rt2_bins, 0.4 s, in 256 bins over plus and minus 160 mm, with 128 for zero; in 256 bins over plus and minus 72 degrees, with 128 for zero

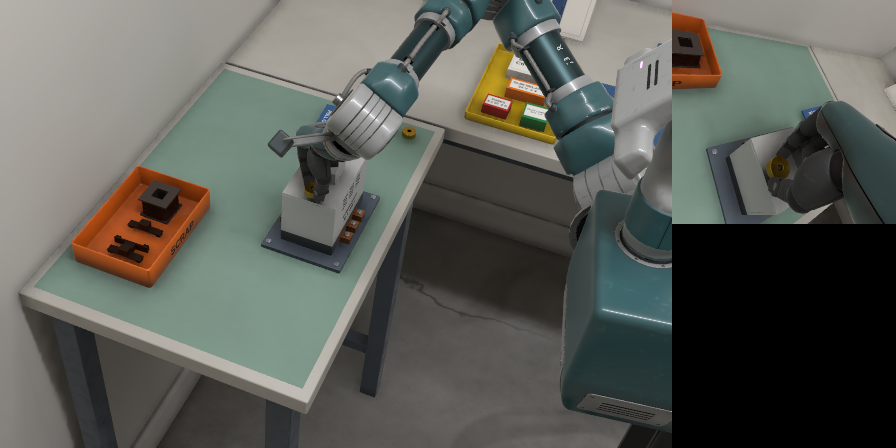R 474 -170 121, 1 1 -100, 56 -83 0, 9, tips 12 29 124, 15 62 125, 7 45 63, -10 42 56, -22 41 51. Base. Camera 294 740 977, 11 -70 -71, -97 -22 7

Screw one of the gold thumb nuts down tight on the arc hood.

0 128 128 128 128 128 128 220 125 114 132 128 139 131 128 128 128 128 128 128 128 128 128 128 128 128
